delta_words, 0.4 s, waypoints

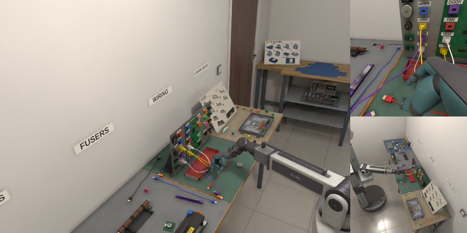R 166 1034 1227, -38 76 -53, -81 0 58, 11, tips 15 26 122, 15 69 123, 6 37 87, -8 31 79, -18 32 71. Base. Camera 1964, -3 47 88, 100 6 0

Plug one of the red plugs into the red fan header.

R left 29 down 48 near 42 ccw 1 open 1t500500500i500500500m500500500r500499499l500500500 B500500500
